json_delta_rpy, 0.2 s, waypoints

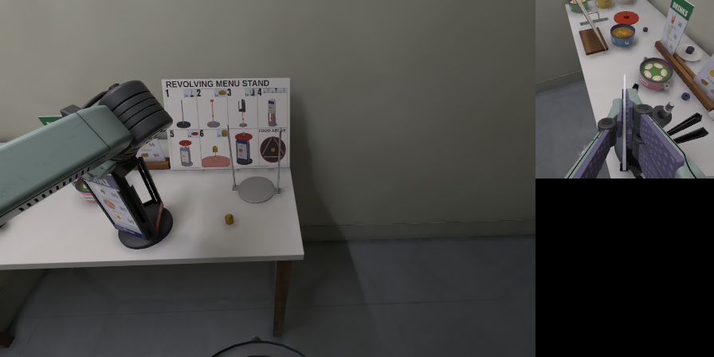R 640 312 232, 32 69 -65, 91 -42 0, 2. Base. Camera 239 -8 550, 74 -7 -67, -9 -100 0

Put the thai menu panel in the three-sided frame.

{"arm": {"position": {"x": -0.1, "y": -0.2, "z": -8.6}, "rotation": {"roll": -0.2, "pitch": 0.1, "yaw": -0.1}, "grip": 0.00}, "base": {"forward": 0.0, "left": 0.1, "turn_left": 0.0}}
